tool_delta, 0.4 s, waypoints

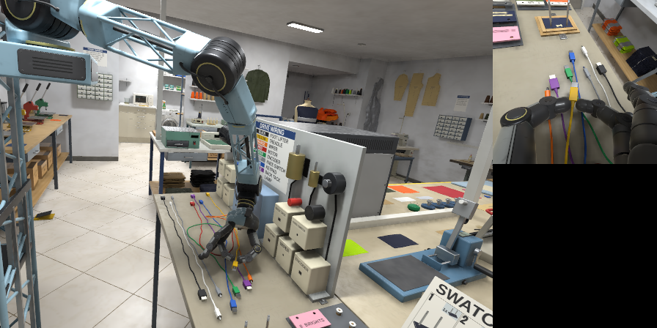R 22 513 789, -10 71 -70, -99 -14 0, 6, tips 0 -19 160, 30 94 176, 0 11 161, -30 106 172. Base. Camera 565, 3 24 97, 99 -11 0

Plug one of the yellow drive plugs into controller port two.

R502501497500500500494t500520486i500500500m500470479r500502499 B500500500
